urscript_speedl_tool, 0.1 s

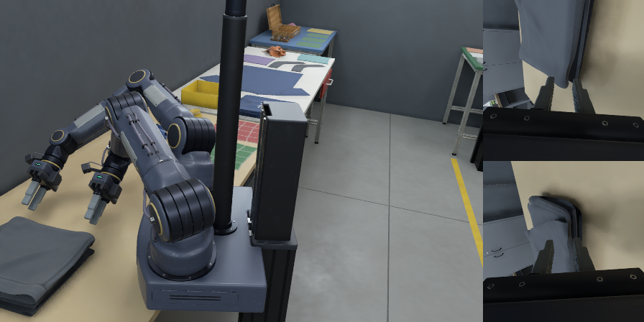R -575 751 1208, -24 59 -77, 17 80 57, 29. L -373 747 1149, -23 61 -76, 17 80 58, 27. Base. Camera 1633, 3 42 91, 100 -8 0

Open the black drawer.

speedl(in_tool([-0.005, -0.019, -0.098, -0.27, -0.01, 0.02]), a=5) # right
rq_move(188) # right
speedl(in_tool([0.000, -0.043, -0.074, -0.32, 0.06, -0.01]), a=5) # left
rq_move(183) # left
set_base([0.000, 0.000, 0.00])
